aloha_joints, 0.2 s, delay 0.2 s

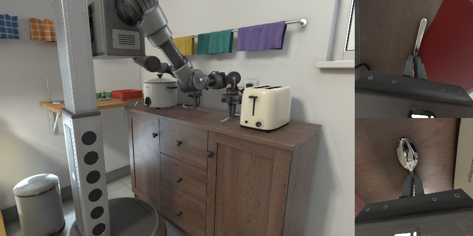R joints 35 3 -12 62 57 -101 -53, 594 -300 823, 0 0 -100, 8 -100 0, 6. L joints 52 -12 -16 27 -27 -79 -29, 647 50 823, 0 0 -100, -96 -27 0, 7. Torso joints 832. Base. Camera -359 -1004 1080, 61 76 -23, 78 -63 -1
[0.911, -0.214, -0.274, 0.479, -0.471, -1.380, -0.501, 0.06, 0.609, 0.052, -0.203, 1.081, 0.999, -1.758, -0.932, 0.05, 0.832, 0.000, 0.000, 0.000]

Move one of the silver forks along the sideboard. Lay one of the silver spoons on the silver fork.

[0.857, -0.212, -0.234, 0.628, -0.578, -1.495, -0.452, 0.00, 0.603, 0.106, -0.306, 1.182, 0.981, -1.880, -0.944, 0.00, 0.832, 0.000, 0.000, 0.000]
